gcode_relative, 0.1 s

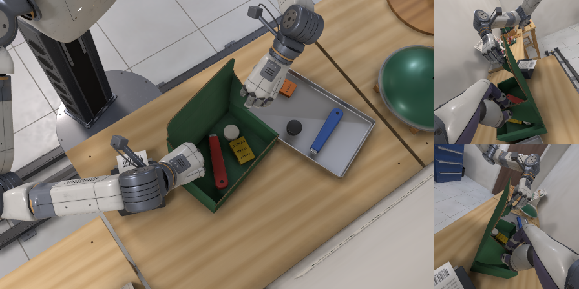R 482 -165 209, -13 14 -98, 30 95 10, 0, tips 14 40 124, 17 52 124, 4 52 126, -13 48 122, -28 49 109. L 508 64 209, -15 -11 -98, -9 99 -10, 0, tips 12 -37 124, 24 -46 124, 3 -53 126, -12 -47 122, -28 -49 110. Base. Camera 701 -423 1238, -16 31 -94, 82 57 5

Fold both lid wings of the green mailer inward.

T1 G91 G1 X0.6 Y2.4 Z0.0 A0.0 B0.0 C0.0 S0.6
T2 G91 G1 X0.0 Y0.0 Z0.0 A-0.9 B0.0 C-1.6 S0.0
